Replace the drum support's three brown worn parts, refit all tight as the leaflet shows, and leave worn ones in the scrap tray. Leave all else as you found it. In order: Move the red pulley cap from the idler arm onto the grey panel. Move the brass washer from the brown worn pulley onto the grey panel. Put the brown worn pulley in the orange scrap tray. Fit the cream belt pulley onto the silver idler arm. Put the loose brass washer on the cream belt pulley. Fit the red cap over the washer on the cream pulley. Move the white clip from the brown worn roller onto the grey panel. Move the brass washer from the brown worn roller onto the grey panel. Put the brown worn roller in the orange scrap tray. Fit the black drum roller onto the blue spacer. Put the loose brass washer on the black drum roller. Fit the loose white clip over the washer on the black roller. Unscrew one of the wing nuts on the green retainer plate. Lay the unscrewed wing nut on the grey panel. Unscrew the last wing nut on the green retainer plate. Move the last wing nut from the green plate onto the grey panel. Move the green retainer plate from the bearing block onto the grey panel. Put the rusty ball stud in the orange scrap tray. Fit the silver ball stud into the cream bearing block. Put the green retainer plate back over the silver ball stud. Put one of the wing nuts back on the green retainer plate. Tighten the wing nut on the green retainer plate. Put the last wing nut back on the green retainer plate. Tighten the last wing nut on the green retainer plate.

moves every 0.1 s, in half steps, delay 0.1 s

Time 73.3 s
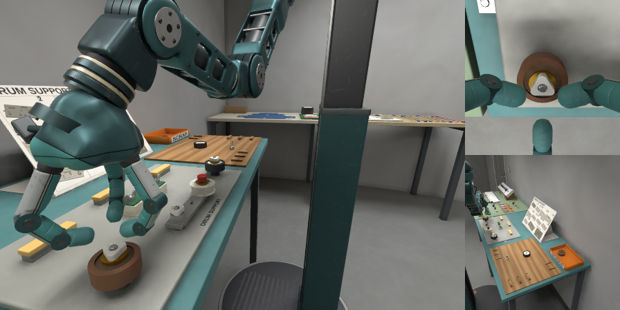C515 R464539307500600500569500572032t500475637i521512636m479512636e505491379

R499528502500498500500
R498518500
R500516500500500500500
R502516500
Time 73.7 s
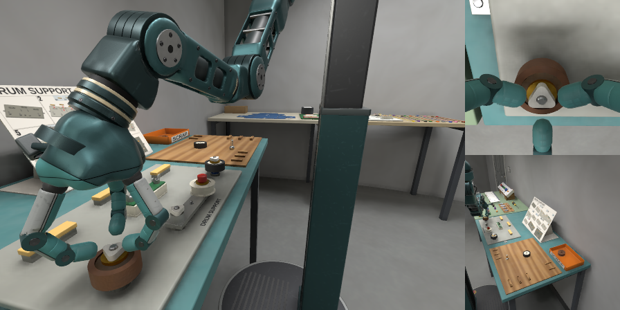C515 R464545308500600500569500572032t500475637i521512636m479512636e505491379

R500510500
R500504500
hold
hold
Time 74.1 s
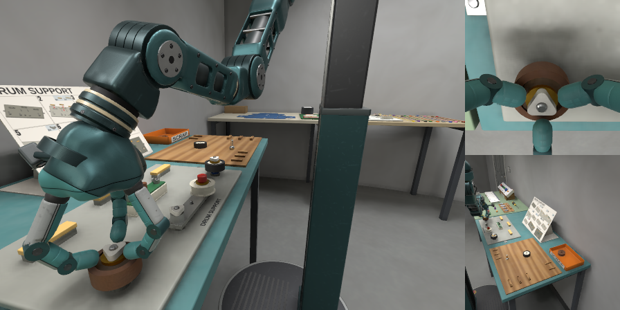C515 R464546307500600500569500572032t500475637i521512636m479512636e505491379

Rt500504500i498499500m502499500
Rt500506500i496498500m504498500
Rm504498500
Rt500504500i496498500m504497500
Rt500503500i496498500m504497500
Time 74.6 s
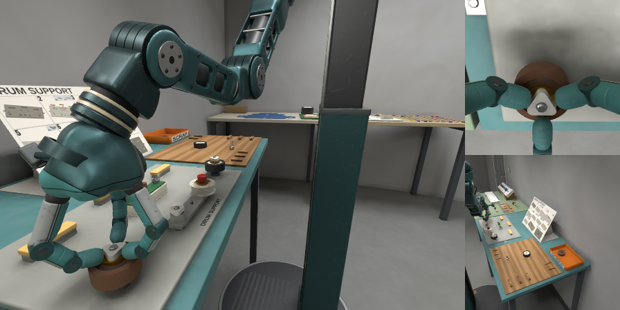C515 R464546307500600500569500572023t500481637i517510636m482510636e505491379

Rt500503500i496498500m504497500
Rt500499500i496498500m504497500
Ri500500501m502499500
Rt500509494i489493492m512493491
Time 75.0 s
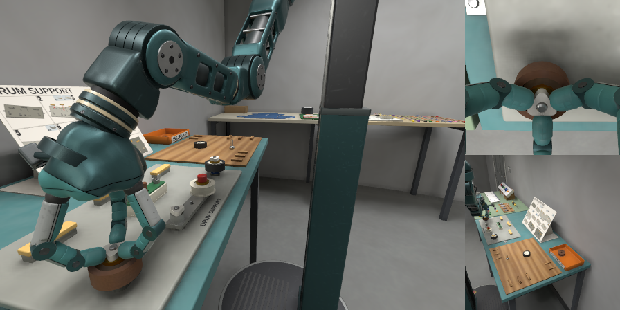C515 R464546307500600500569500572017t500481637i514508637m486508637e505491379

Rt500519486i478487479m522487478
Rt500521484i475486474m525486474
R500496500
R500492500m525486473
R498488500t500521482i473485471m526485471
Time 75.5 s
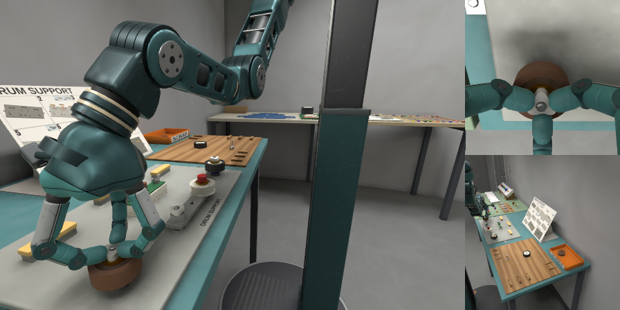C515 R464546308500600500569500572014t500484636i513508636m488507636e505492379

R498484500t500523480i472484468m527484468
R500480500t500523481
R500478500
R500488502
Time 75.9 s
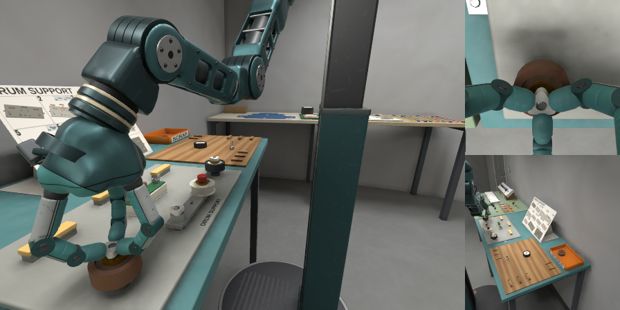C515 R464543307500600500569500572014t500484636i513508636m488507636e505491379

R499492502
R499492502
R499490504500502500500
R501490518500506500500
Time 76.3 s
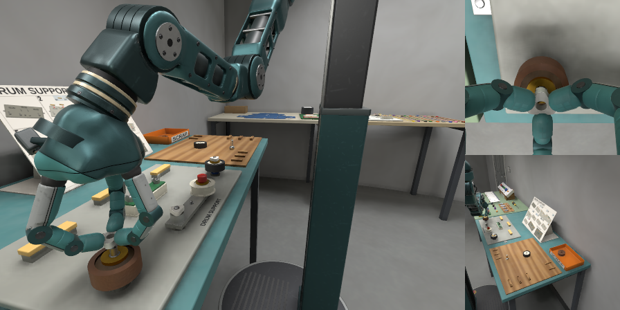C515 R464541308500600500569500572014t500484636i513508636m488507636e505491380

R499488537500510500500
R498492565502518500500
R495504580500524500500
R496540567500520500500
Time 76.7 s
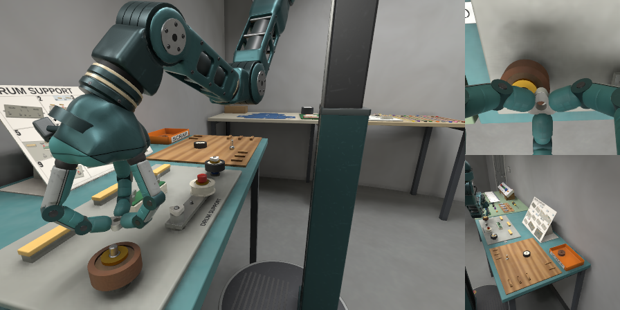C515 R463539317500600500576500565014t500484636i513508636m488507636e507498387

R498574540502512500500
R500578515502504500500
R501564504
R501540498
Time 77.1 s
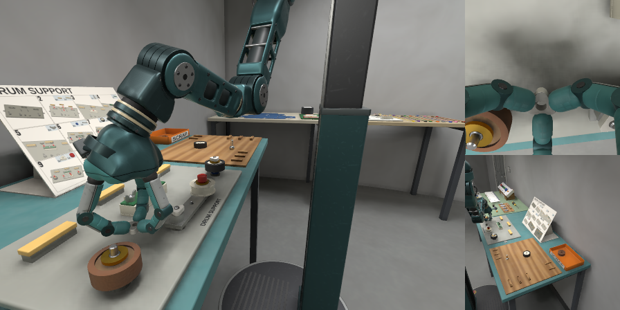C515 R463554325500600500581500559014t500484636i513508636m488507636e509501392

R502524500
R500510500
hold
hold
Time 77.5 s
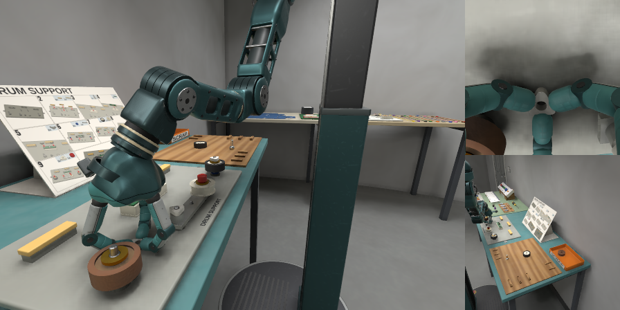C515 R463557324500600500580500559014t500484636i513508636m488507636e509501392

Rt500518486i477487477m523487477
R500502500t500507496i491495494m509495494
Rt500499500i500500501m500500501
Rt500498500i501501500m499501500
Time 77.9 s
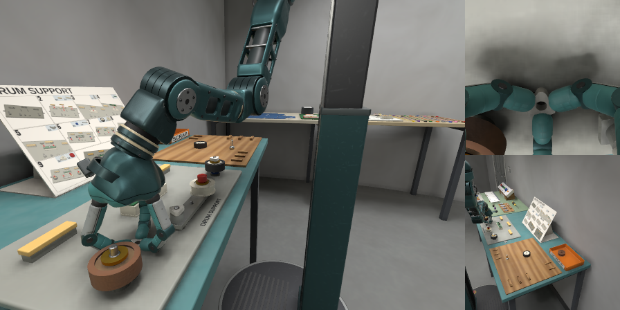C515 R463557324500600500580500559014t500483636i513508637m488507637e509501392

Rt500498500i502501500m498501500
R500498500t500498499i502501499m498501499
R500482500t500495500i505503500m494504500
R500462500t500491500i509505500m491505500
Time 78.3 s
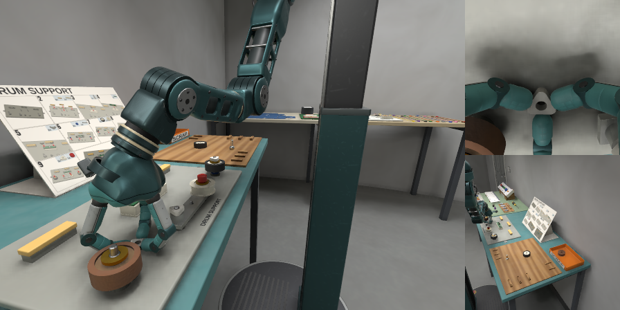C515 R463556324500600500580500559021t500480636i516509636m485509637e509501392

R500434500t500493501i507504500
R501414496t500497500
R501420473
R503444448
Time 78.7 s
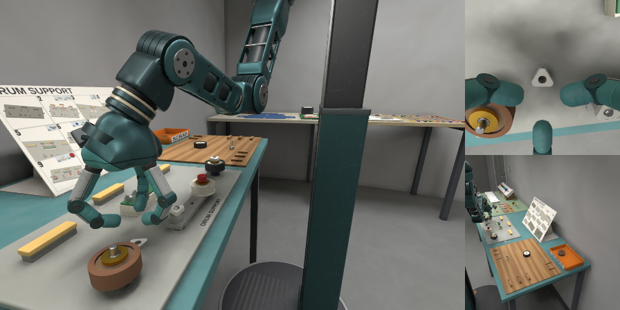C515 R463541323500600499580500559036t500473636i523513637m477513637e508499389

R504484425
R504514418
R504532443
R501536473
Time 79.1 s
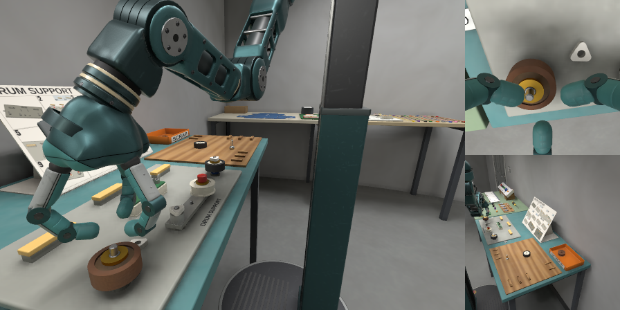C515 R464541308500600501580499559036t500474636i523513637m477513637e506490378

R500534494
R500526500
R500516502
hold
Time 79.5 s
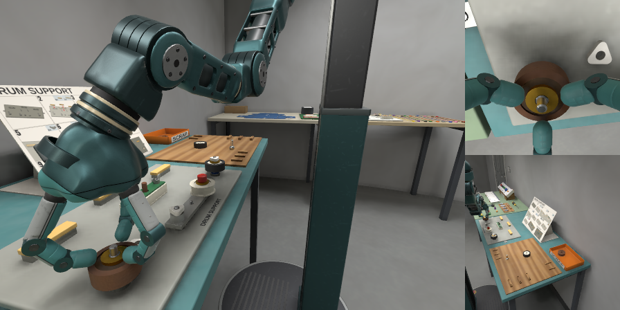C515 R464547307500600500580500559036t500474636i523513637m477513637e506490378

hold
hold
Rt500503501i497499500m503498500
Rt500505501i496497500m505497500
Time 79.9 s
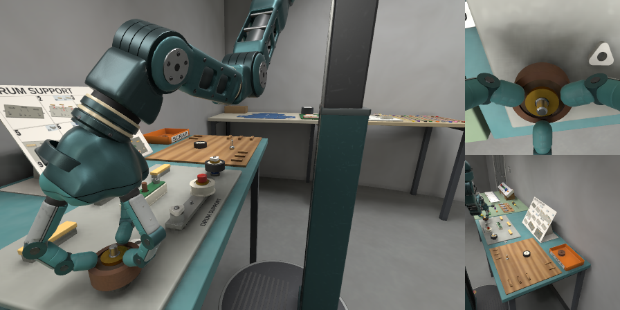C515 R464547307500600500580500559035t500474636i522513637m477513637e506490378

Rt500505500
Rt500504500i496497500m505497500
Rt500503500i496497500m505497500
Rt500503500i496497500m505497500
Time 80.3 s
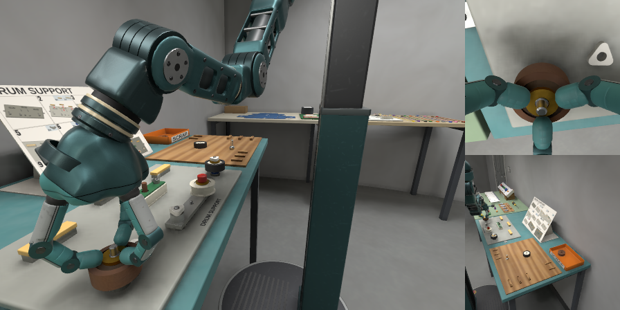C515 R464547307500600500580500559024t500479637i518510637m483510637e506490378

Rt500499499i499499499m501499499
Rt500502497i496497496m504497496
Rt500505496i492496494m507496494
Rt500507496i491495494m509495494
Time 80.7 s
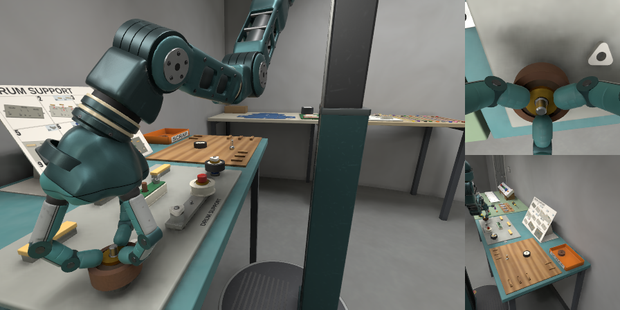C515 R464547307500600500580500559023t500479636i517510636m484509637e506490378

R500498500
R500490500
R500478500
R500470500
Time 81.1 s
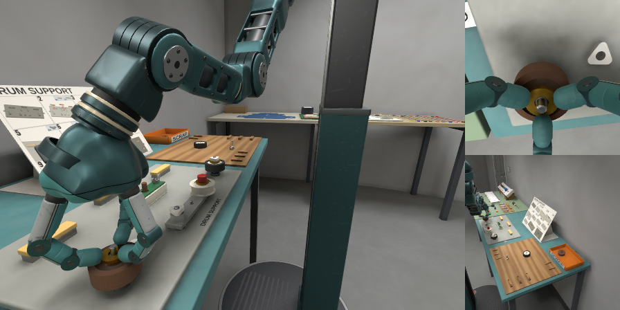C515 R464545307500600500580500559023t500479637i517510636m484509637e506490378

R497468505
R484474517
R469484533
R449498552
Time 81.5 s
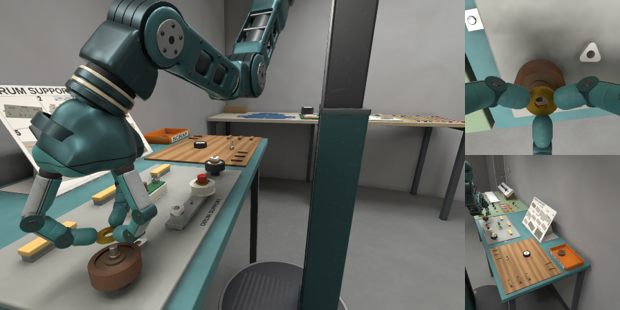C515 R461540311500600500580500559023t500479637i517510636m484509637e505491379

R434512566
R431538569
R441560560
R463568540
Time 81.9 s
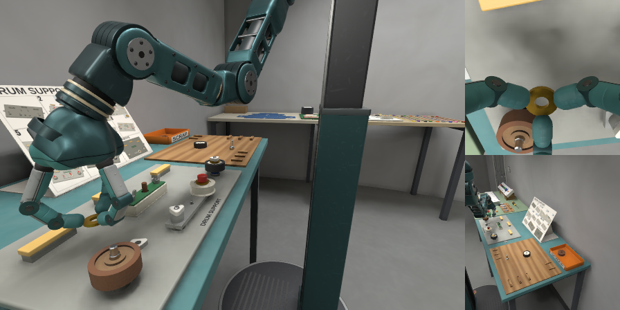C515 R448547324500600500580500559023t500479637i517510636m484509637e500495388

R480560519
R493544506
R499528502
R500512500
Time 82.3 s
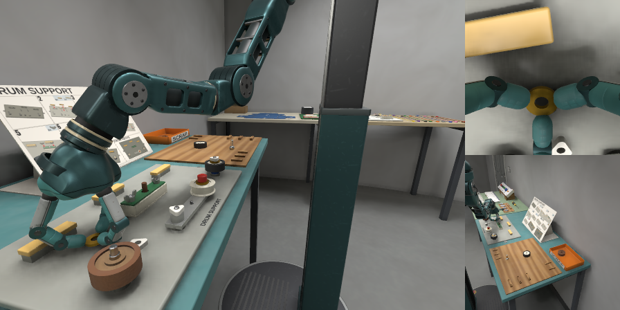C515 R445556326500600500580500560023t500479637i517510636m484509637e499496389

hold
hold
R500502500t500505497i494495496m506496496
Rt500502499i498498499m502498499
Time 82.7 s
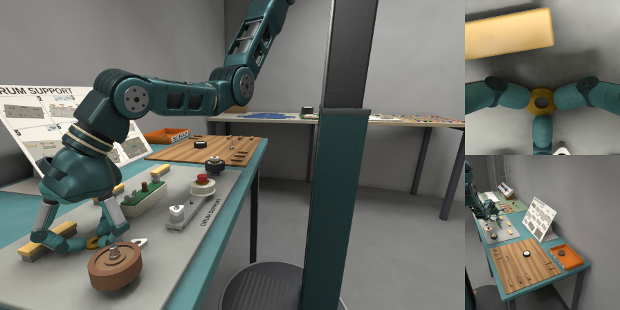C515 R445557326500600500580500559023t500479636i517510636m484509637e499496389

Rt500499500i501500500m499500500
R500498500t500498500i501501500m499501500
R500484500t500497500i502501500m498501500
R500462500t500496500i504502500m495503500
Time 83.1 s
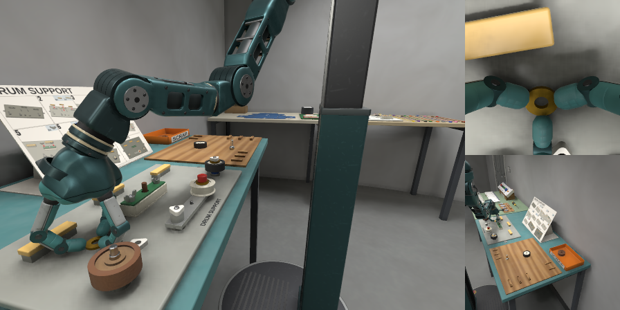C515 R445556326500600500580500559026t500477636i518511637m483510637e499496389

R504434499t500491500i508505500m490506500
R509416494t500489504i512507505m487508505
R529418470t500486511i515509513m485509513
R554434443t500489512
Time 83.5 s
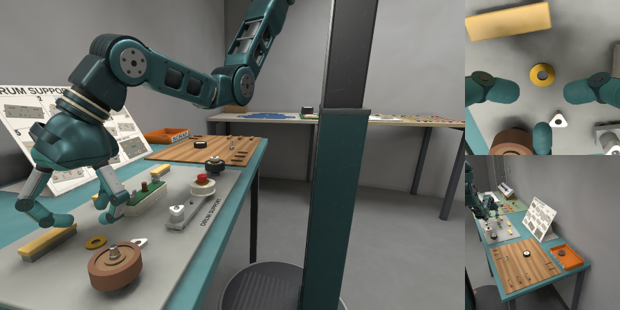C515 R448541324500600500580500559053t500465641i530517642m470517643e500495387

R572452426m494504507
R575470423
R559512442
R538550464
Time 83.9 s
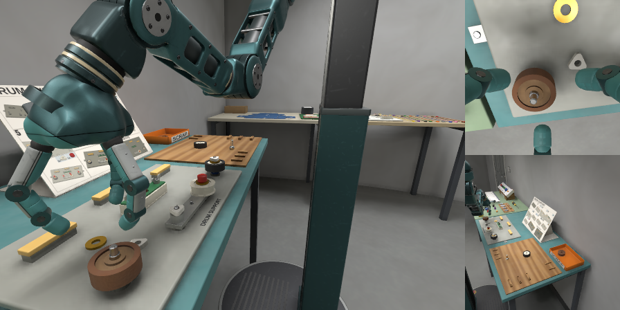C515 R462535309500600500580500559067t500459650i537521649m463521649e505490378

R517564485t500499500
R505554495
R500542500
R500530500
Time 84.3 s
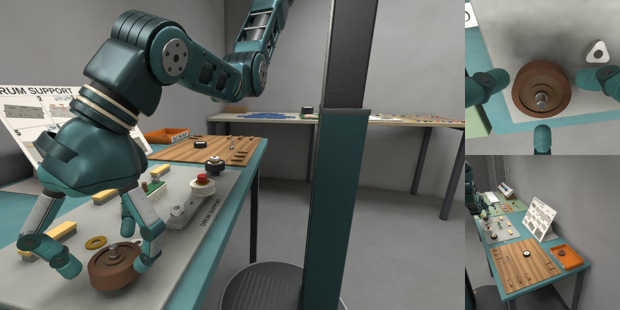C515 R464547307500600500580500559068t500458650i537521649m463521649e506490378

R500516500
hold
hold
hold
Rt500505494i495497493m504497493
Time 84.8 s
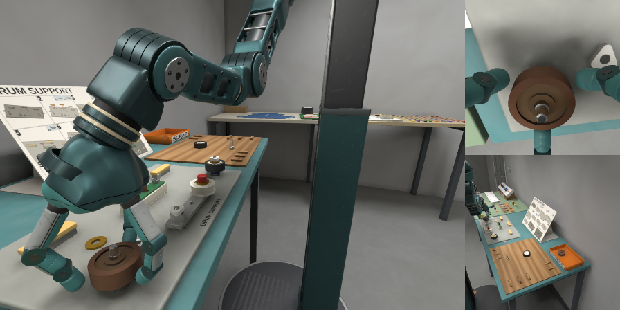C515 R464549307500600500580500559068t500458650i537521649m463521649e506490378

hold
Rt500504494i496498493m504498493
Rt500504494i497498493m504498493
Rt500503496i496498494m504498494
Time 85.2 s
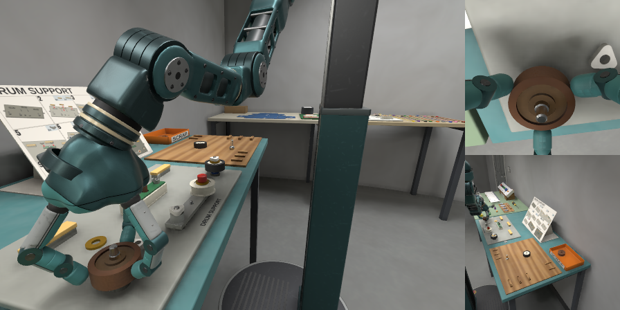C515 R464549307500600500580500559055t500464642i531518641m469518641e506490378

Rt500502498i498499498m504497495
Rt500499504i498499501m502499501
Rt500503503i495497500m505497501
Rt500506501i492495498m507496500
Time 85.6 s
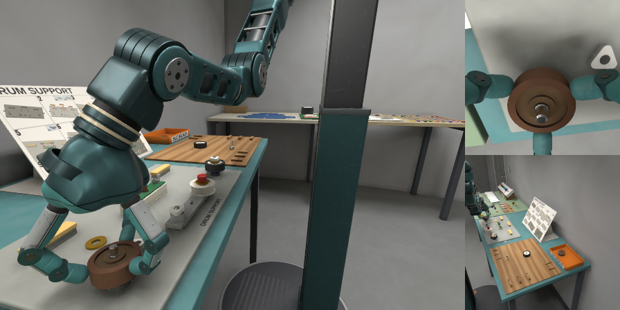C515 R464549307500600500580500559053t500463644i530517640m470517639e506490378

hold
R500492500m507496497
R500478500t500506498
R500466500
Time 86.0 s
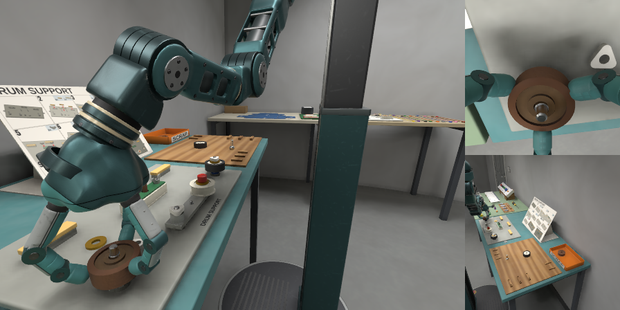C515 R464547307500600500580500559051t500465645i529517640m471517640e506490378

R500462502
R500460502
R500456500
R500462500
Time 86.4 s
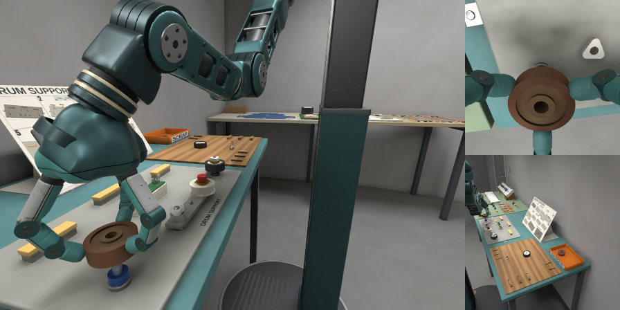C515 R464539308500600500580500559051t500465645i529517640m471517640e506490377

hold
hold
R500500500
hold
Rt500506497i494496498m506496498 B504500500
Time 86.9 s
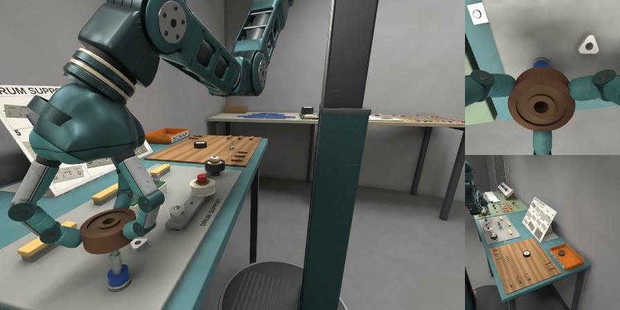C515 R464537308500600500580500559051t500465645i529517640m471517640e506490377

B516500500
B533500500
B547500500
B554500500
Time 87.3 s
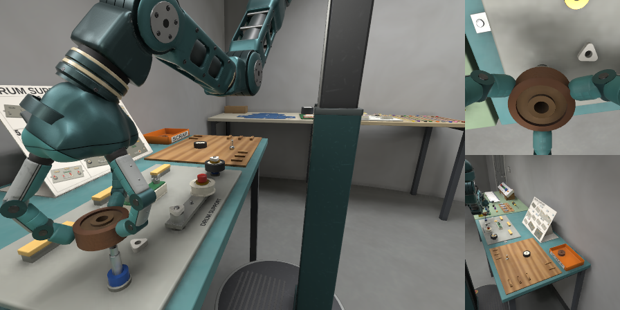C515 R457536310499600500580500560052t500465644i529517640m471517640e495490381

B552500501
B544500501
B530500501
hold
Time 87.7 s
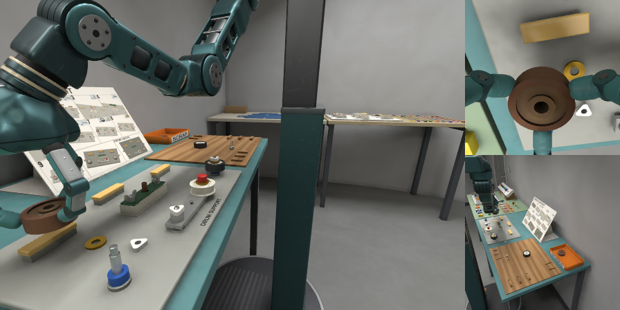C515 R436537318501600500580499560052t500465644i529517640m471517640e478490387

hold
hold
Ri494496499
hold
